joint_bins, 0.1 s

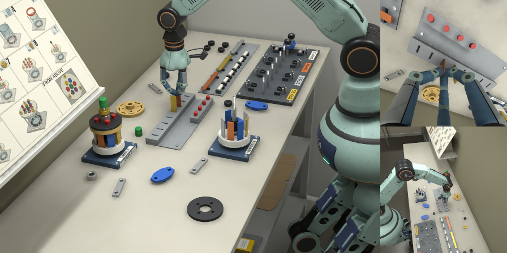R joints 27 33 92 5 48 -89, 470 -242 80, 0 0 -100, 51 86 0, 0, tips 0 -10 146, 6 4 146, -6 4 145. Torso joints 279. Base. Camera 636 1422 977, -10 -84 -52, -99 15 -4

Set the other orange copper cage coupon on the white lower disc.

128 126 128 128 130 128 0 128 128 128 128 128 128 128 128 128 128 128 128 128
